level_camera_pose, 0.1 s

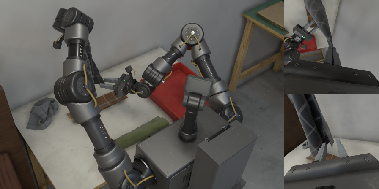R -138 1083 1207, -91 19 36, 36 1 93, 32. L -207 839 1186, 19 80 57, -51 -42 75, 2. Base. Camera 1212, 2 69 72, 100 -3 0
R465771552409519536536501593032 L448710546519580557449458575002 B500500500

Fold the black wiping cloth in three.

R463771553408519536536501593032 L448710546519580557449458575005
